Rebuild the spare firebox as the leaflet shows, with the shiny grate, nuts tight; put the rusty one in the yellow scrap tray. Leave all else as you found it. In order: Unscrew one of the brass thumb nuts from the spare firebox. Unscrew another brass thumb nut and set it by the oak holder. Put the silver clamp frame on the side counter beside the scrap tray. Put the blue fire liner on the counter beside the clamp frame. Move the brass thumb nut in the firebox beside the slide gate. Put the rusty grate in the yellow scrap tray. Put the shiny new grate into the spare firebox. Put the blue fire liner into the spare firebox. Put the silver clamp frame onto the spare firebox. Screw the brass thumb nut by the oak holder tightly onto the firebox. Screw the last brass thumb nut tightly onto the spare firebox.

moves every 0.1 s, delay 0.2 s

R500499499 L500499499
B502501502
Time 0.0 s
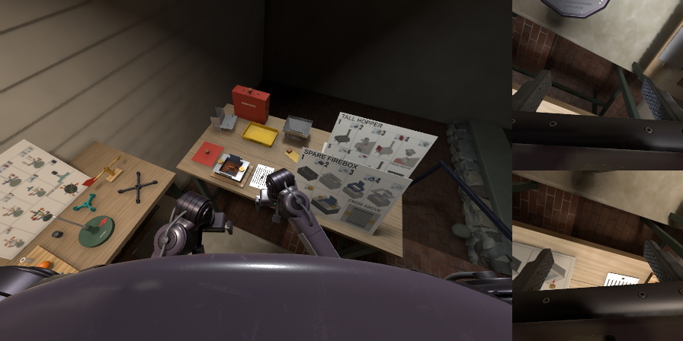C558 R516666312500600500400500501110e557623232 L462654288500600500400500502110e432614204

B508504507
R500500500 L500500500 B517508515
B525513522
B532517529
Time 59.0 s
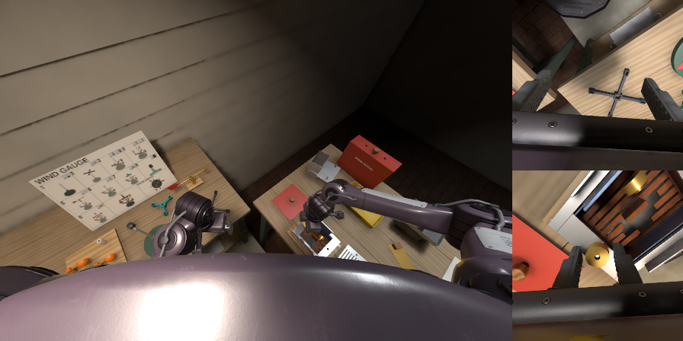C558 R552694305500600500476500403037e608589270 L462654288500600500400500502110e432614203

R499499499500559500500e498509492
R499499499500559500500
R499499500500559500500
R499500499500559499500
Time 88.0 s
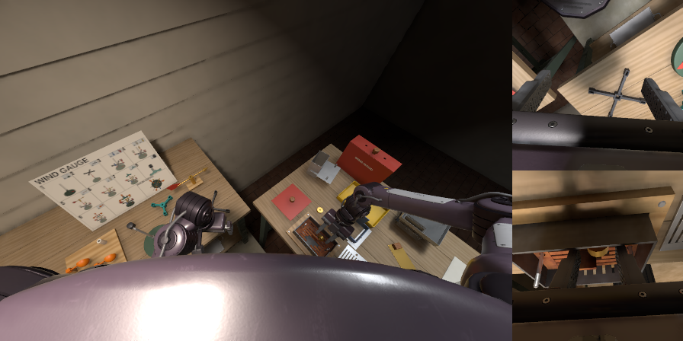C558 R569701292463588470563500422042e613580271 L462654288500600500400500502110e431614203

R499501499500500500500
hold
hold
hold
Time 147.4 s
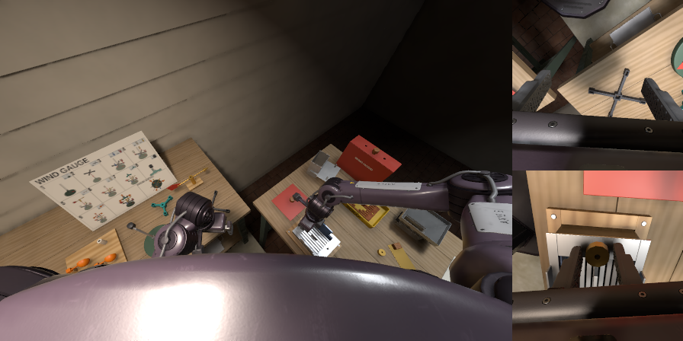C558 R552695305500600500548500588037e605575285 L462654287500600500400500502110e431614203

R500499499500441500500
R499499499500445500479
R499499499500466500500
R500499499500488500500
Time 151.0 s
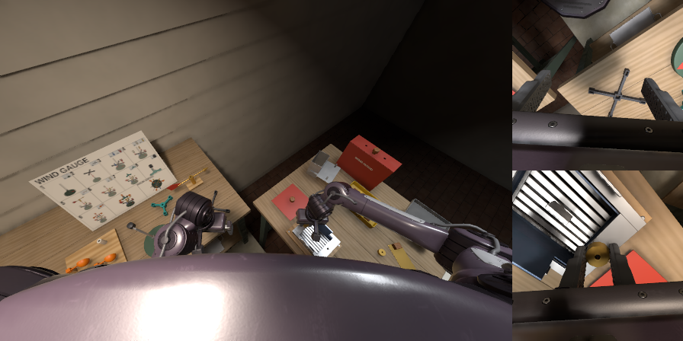C558 R552695305500600500400500509037e606597261 L462654288500600500400500502110e432614204

R500499500500475500500
R500499499500452500500
R499499499500442500500
R499499499500441500500e502489514
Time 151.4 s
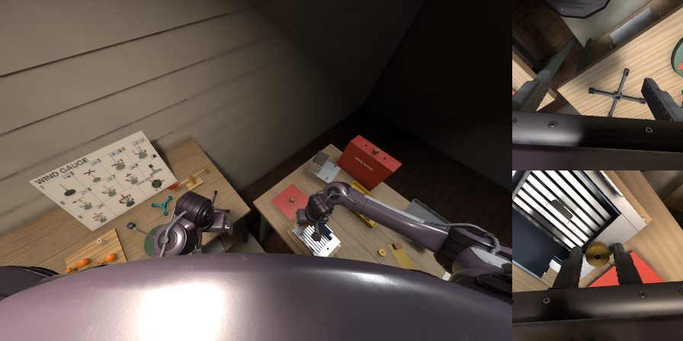C558 R552695305500600500401500483037e607595263 L462654288500600500400500502110e432614204

R500499499500441500500
R500499499500441500500
R499499499500441500500
R499499499500441500500
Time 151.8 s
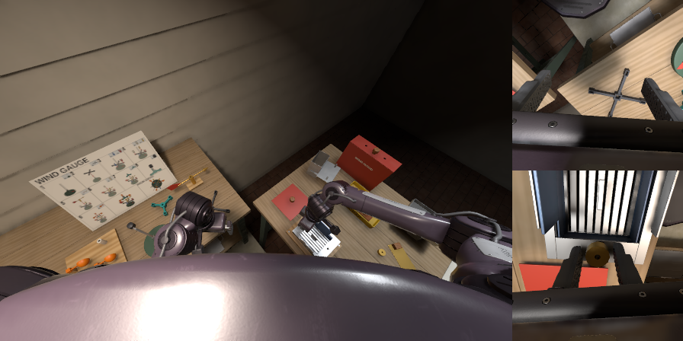C558 R552695305500600500452500412037e608591268 L462654288500600500400500502110e432614203

R499500499500441500500e500489513
R499500499500441500500
R499499499500441500500
R499499499500441501500
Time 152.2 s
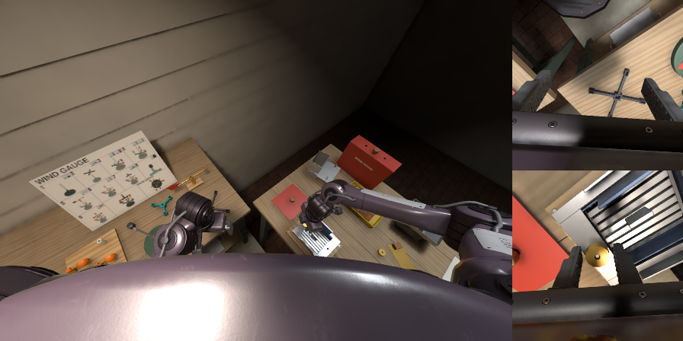C558 R552695305500600500539500408037e608587273 L462654288500600500400500502110e432614203

R499499499500441501500
R500499499500441500500
R499499499500441500500e497489514
R499499500500441500500
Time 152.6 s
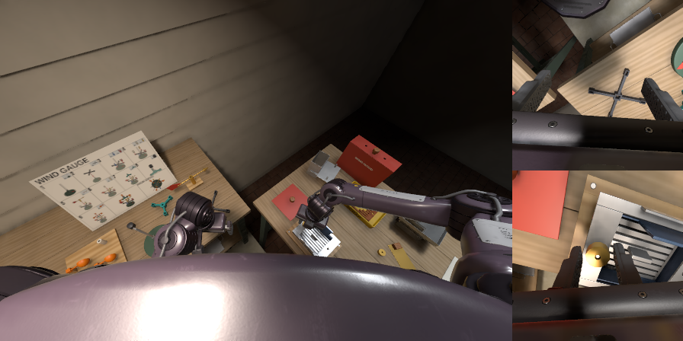C558 R552695305500600500596500473037e607583277 L462654288500600500400500502110e432614203

R500499500501441500500
R500499499500441500500
R499499499500441500500
R499499499500441501500e493488514
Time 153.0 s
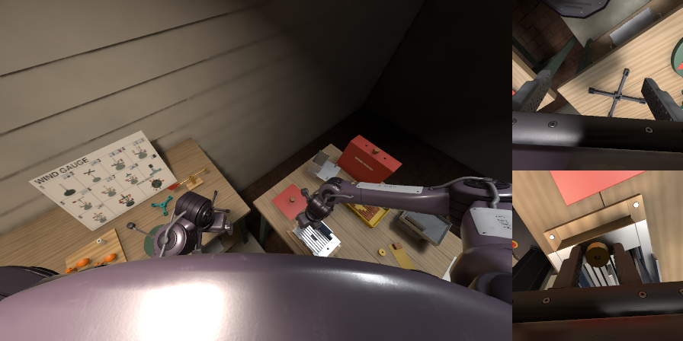C558 R552694305500600500581500558037e606578282 L462654287500600500400500502110e432614203

R500500499500441500500
R499499499500441500500
R499499499500442500500
R499499499500446500479
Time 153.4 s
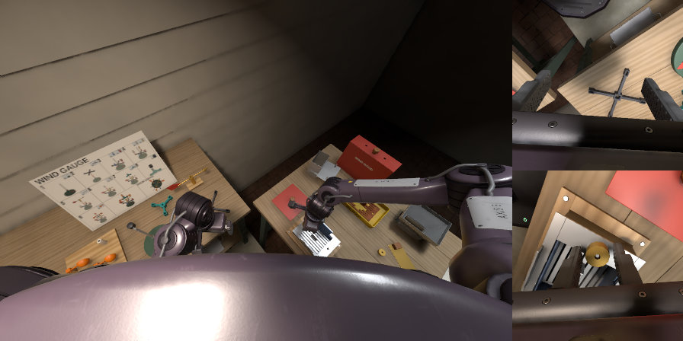C558 R552695305500600500505500600037e603573288 L462654288500600500400500502110e432614203

R500499499500466500500
R500499499500488500500
hold
hold
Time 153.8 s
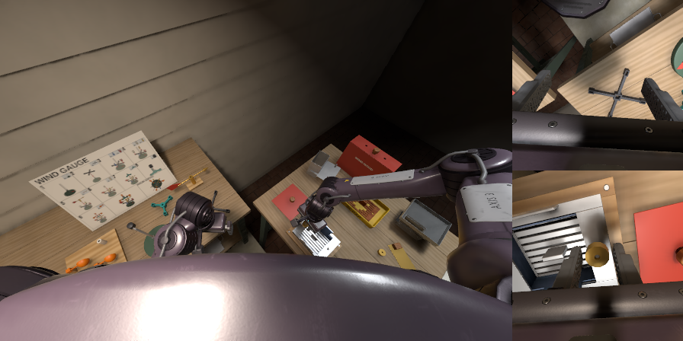C558 R552694305500600500444500583037e601570291 L462654287500600500400500502110e432614203

hold
hold
hold
R499500499500525500500
R499500499500550500500
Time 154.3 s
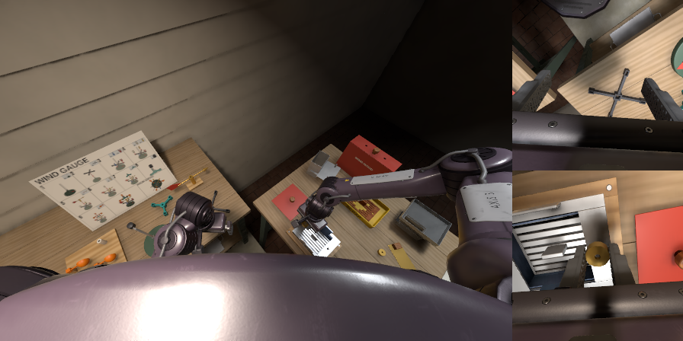C558 R552694305500600500444500583027e601570291 L462654287500600500400500502110e432614203

R499500499500559500500
R499500499500559500500e506511489
R499500499500559500500
R499500499500559500500
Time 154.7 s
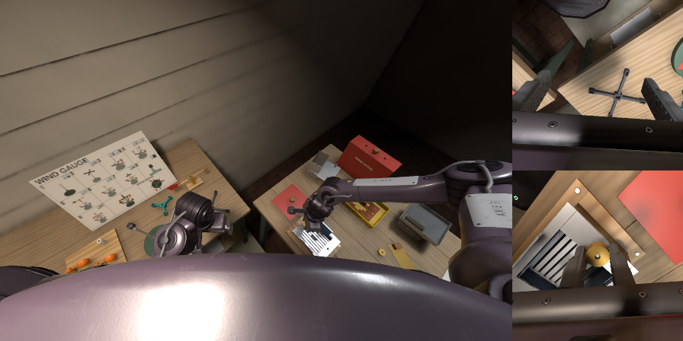C558 R552694305500600500522500597027e604574286 L462654287500600500400500502110e431614203

R499500499500559500500
R499500499500559500500
R499500499500559500500
R499500499500559500500
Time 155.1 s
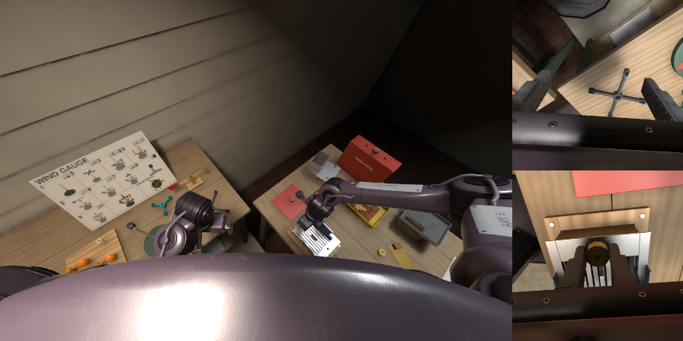C558 R552694305500600500590500543027e607579280 L462654287500600500400500502110e432614203

R499500499500559500500e500509492
R499500499500559499500
R499500499500559499500
R499500499500559500500
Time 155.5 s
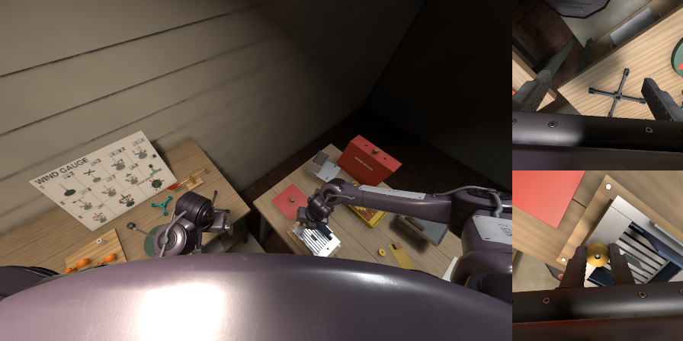C558 R552695305500600500590500456027e608584276 L462654288500600500400500502110e432614203

R500500499500559500500
R500500499500559500500
R500500499500559500500
R499500499500559500500e498508493
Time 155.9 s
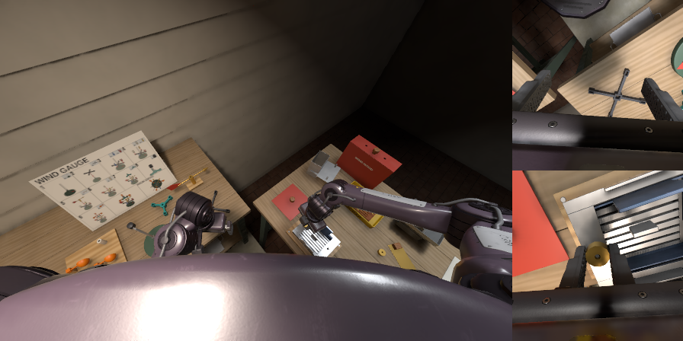C558 R552695305500600500522500402027e608588270 L462654288500600500400500502110e432614203

R499500499500559500500
R499500499500559500500
R499500499500559500500
R499500499500559500500
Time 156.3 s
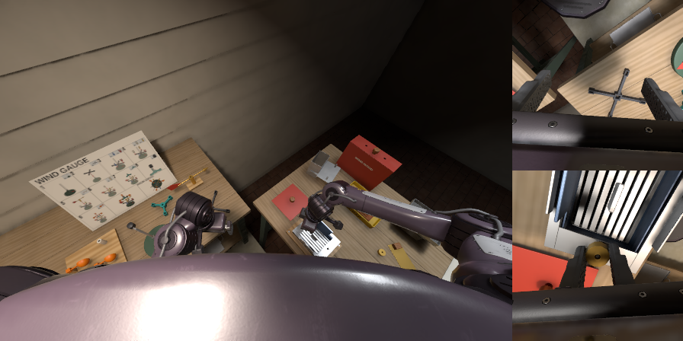C558 R552695305500600500437500422027e608592266 L462654288500600500400500502110e432614203

R499500499499559500500
R499500499499555500510e496508492
R499500499500534500500
R499500499500512500500
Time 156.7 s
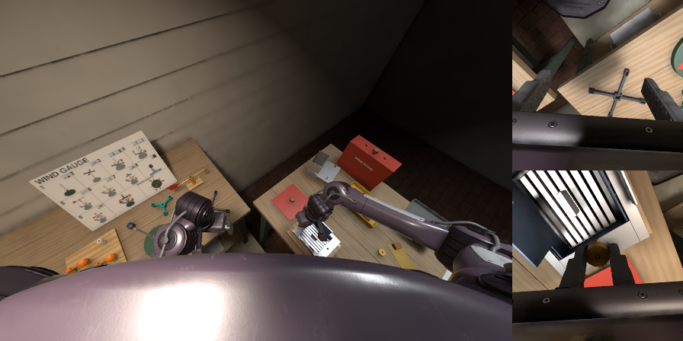C558 R552695305500600500400500498027e606597261 L462654288500600500400500502110e432614204

hold
R500499500500496500500
R500499499500475500500
R500499499500452500500
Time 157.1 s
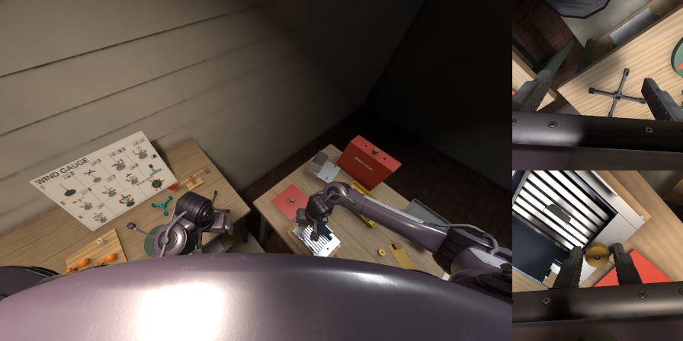C558 R552695305500600500400500507037e606597261 L462654288500600500400500502110e432614203

R499499499500442500500
R499499499501441500500
R499499499500441501500
R500499499500441500500e502489514
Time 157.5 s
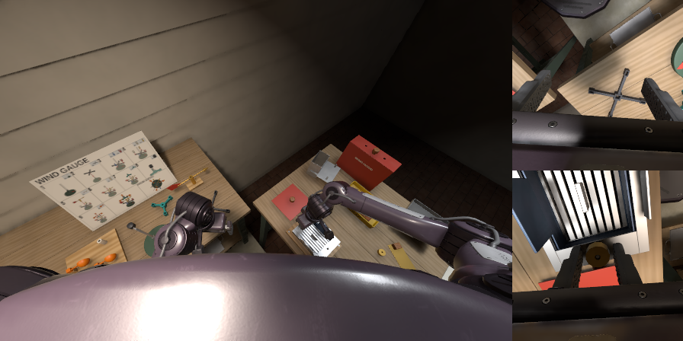C558 R552695305500600500426500433037e607593265 L462654288500600500400500502110e432614203

R500500500500441500500
R499500499500441500500
R499499499500441500500
R500499499500441500500
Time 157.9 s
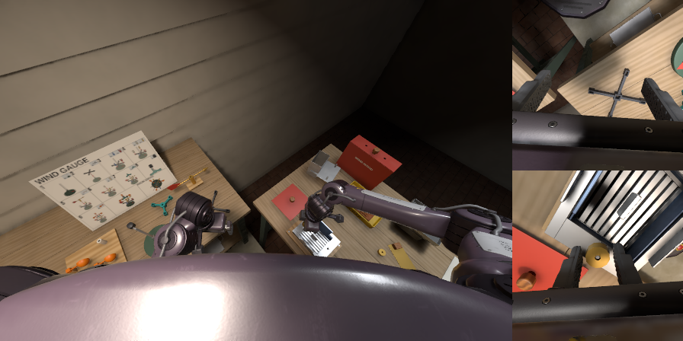C558 R552695305500600500506500400037e608589270 L462654288500600500400500502110e432614203

R499499499500441501500
R499499499500441501500e499488513
R499499499501441500500
R499499500501442500500
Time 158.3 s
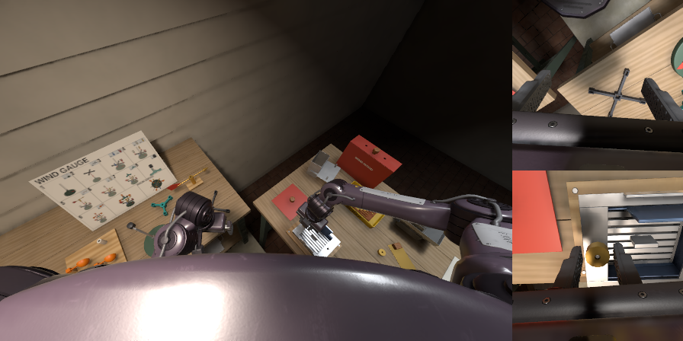C558 R552695305500600500582500443037e608584275 L462654288500600500400500502110e432614203

R499499499500441500500
R499499499500441500500
R500499499500441500500
R500499499500441500500e495488514
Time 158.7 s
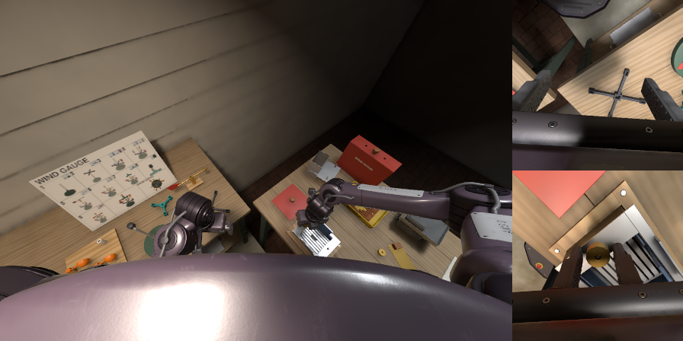C558 R552695305500600500596500528037e607580280 L462654288500600500400500502110e432614203

R499500499500441500500
R499500499500441500500
R500499499500441500500
R499499499500442501500
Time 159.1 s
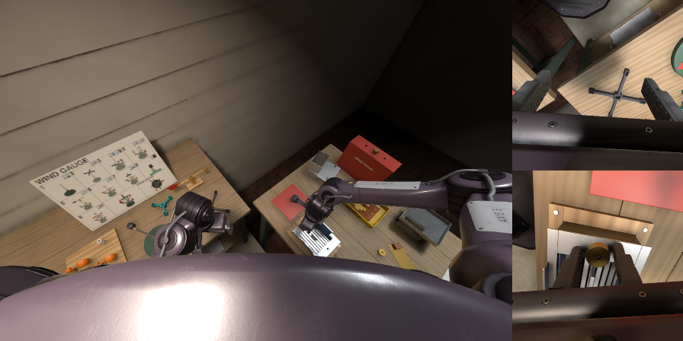C558 R552695305500600500537500593037e605576285 L462654287500600500400500502110e432614203

R500499499500441500500
R500499499500445500479e489488515
R499499500500466500500
hold
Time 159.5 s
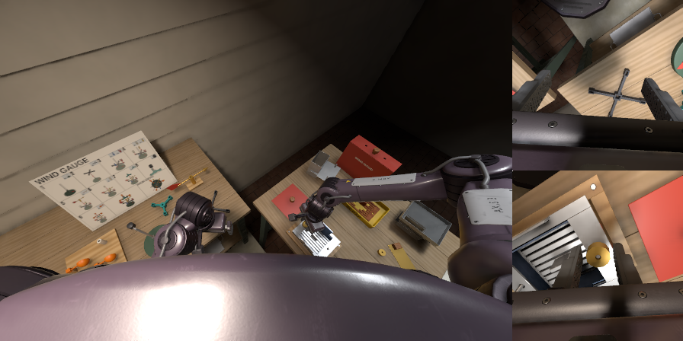C558 R552695305500600500453500588037e601570291 L462654287500600500400500502110e431614203

hold
hold
R500499499500500500500
R500499499500504500500
R500499499500525500500
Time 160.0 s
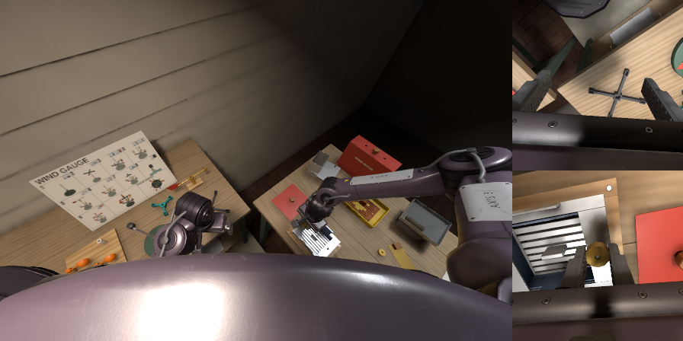C558 R552695305500600500444500583026e600570292 L462654287500600500400500502110e431614203

R499499499500547500500
R499499499500557500500
R499499499500559500500
R499499499500559500500
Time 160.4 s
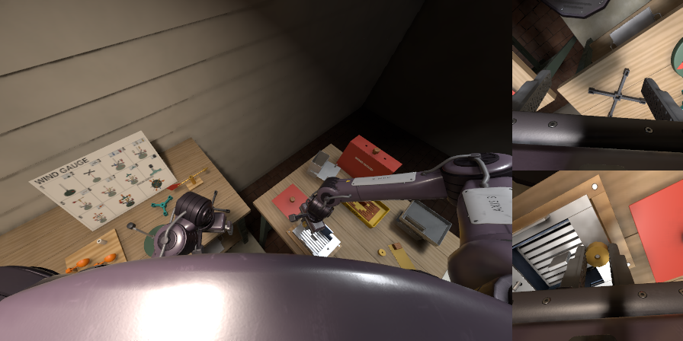C558 R552695305500600500489500599025e604573287 L462654287500600500400500502110e432614203

R499499499500559500500
R499499499500559500500
R499499499500559500500e502509492
R499499499500559500500
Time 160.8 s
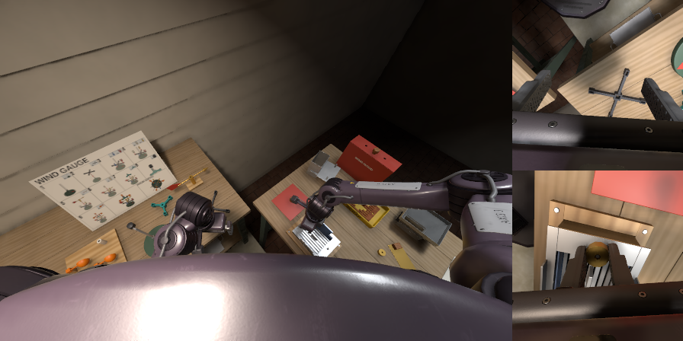C558 R552695305500600500571500570025e606579281 L462654287500600500400500502110e431614203

R499499499499559500500
R499499499499559500500
R499499499500559500500
R500499499500559500500
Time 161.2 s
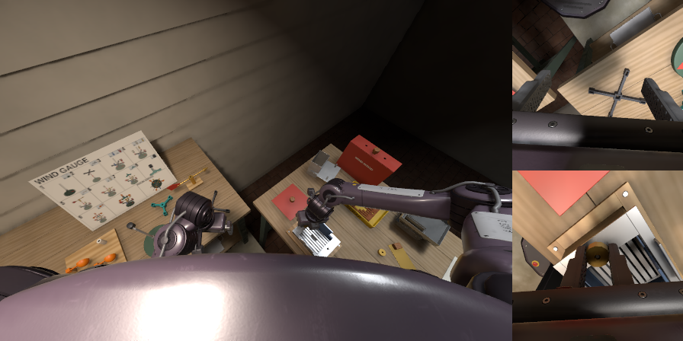C558 R552695305500600500599500488025e608583277 L462654287500600500400500502110e432614203

R500499499500559500500
R500499499500559500500
R500499499500559500500e498508493
R500499499500559500500
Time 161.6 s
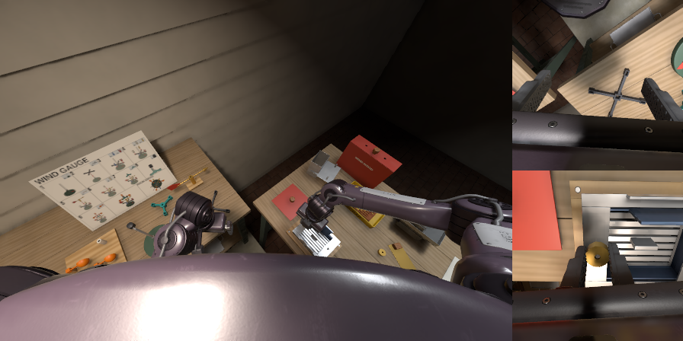C558 R552695305500600500553500415025e608587271 L462654287500600500400500502110e432614203

R499499499500559500500
R499499499500559500500
R499499499500560500500
R499499499500560500500
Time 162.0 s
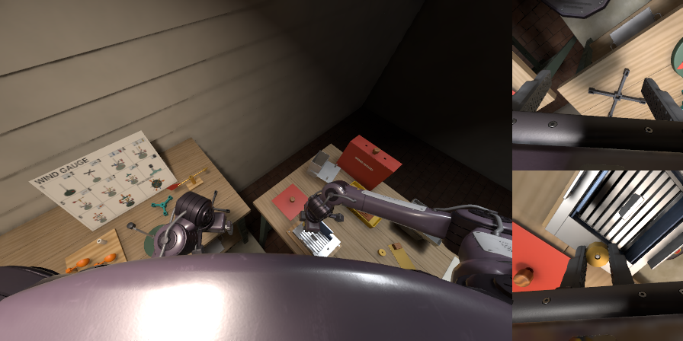C558 R552695305500600500467500406025e608591267 L462654287500600500400500502110e432614203

R499499498500558500500e497508492
R499499498500547500500
R498500498500532500500
R498500499500516500500
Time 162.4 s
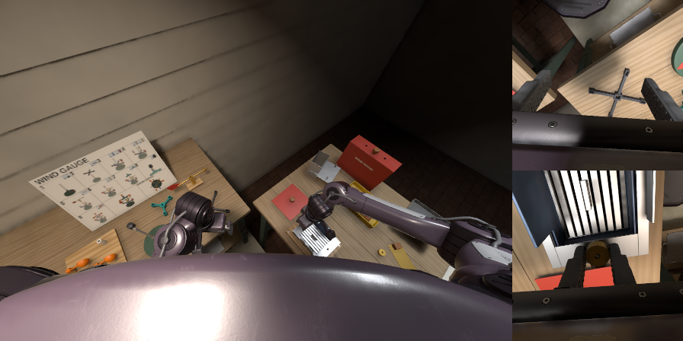C558 R552695305500600500407500462028e607595263 L462654287500600500400500502110e431614203

R498500499500505500500
hold
hold
R498500499500514500500
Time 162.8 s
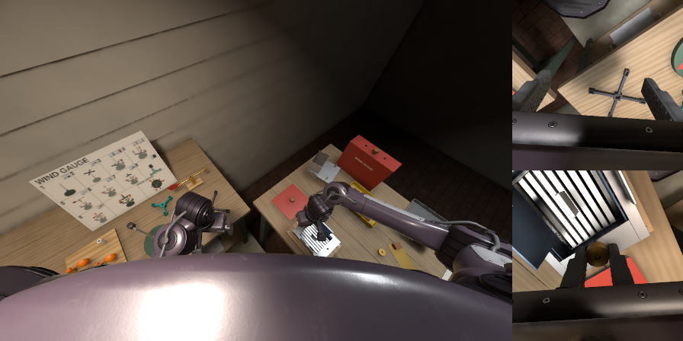C558 R552695305501600500401501483025e606596262 L462654288500600500400500502110e431614204

R498500499500526500500
R498500498500521500500
hold
hold
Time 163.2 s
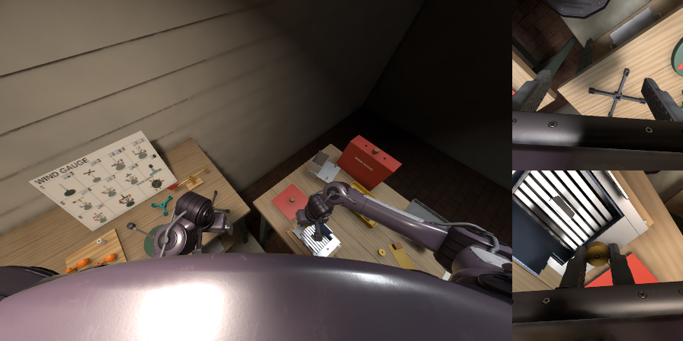C558 R552695305501600500400501505027e606597261 L462654288500600500400500502110e431614203

R498499499500501501516
hold
hold
R498499499500501500500
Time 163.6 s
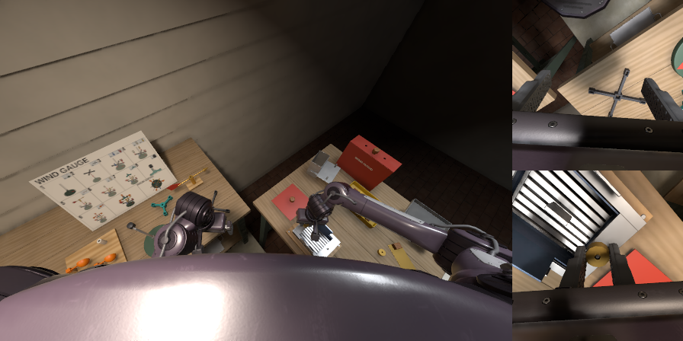C558 R552695305500600500400500508026e606597260 L462654288500600500400500502110e431614203

hold
hold
R500500499
hold
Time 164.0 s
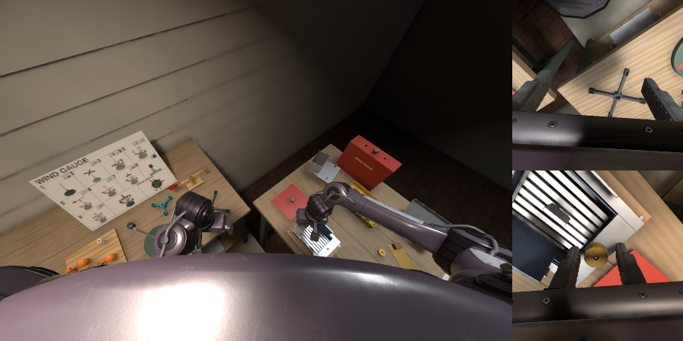C558 R552695305500600500400500509043e606597261 L462654288500600500400500502110e432614203

hold
hold
R500493499
R500485499500499500500
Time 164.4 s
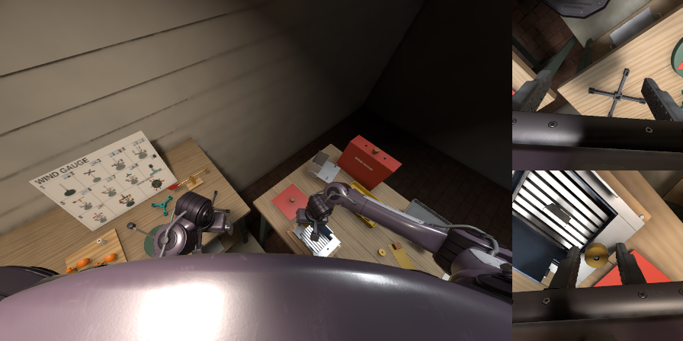C558 R552695305500600500400500509043e606597260 L462654288500600500400500502110e432614203

R502476499500494500500
R508470497500486500500
R523474492500476500500
R537482486500468500500
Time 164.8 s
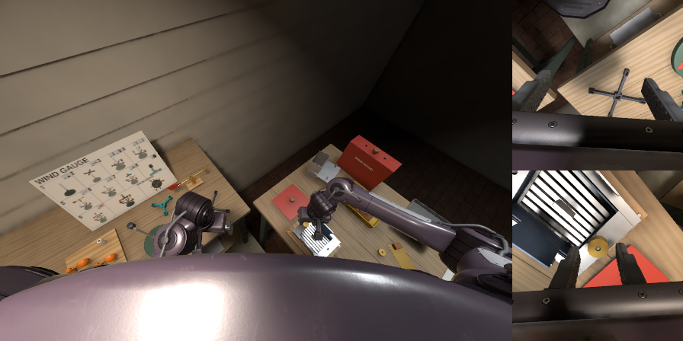C558 R554686305500600500400500498043e610593260 L462654288500600500400500502110e432614203

R548490483500463500500
R553497481500459500500
R555502481500457500500
R555503482500457500500
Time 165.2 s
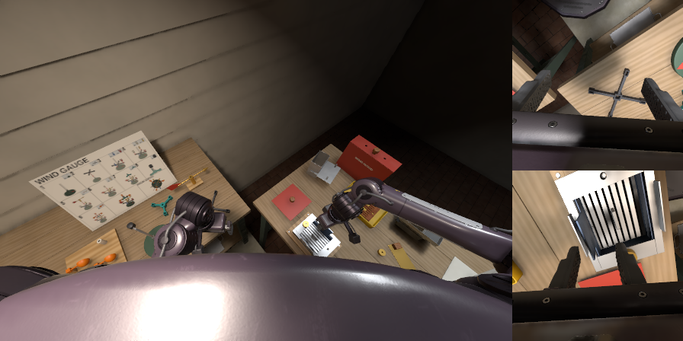C558 R573681298500600500415500447043e621578252 L462654288500600500400500502110e431614204

R555504481500458500500
R554504481500457500500
R554505481500457500500
R555505481500457500500
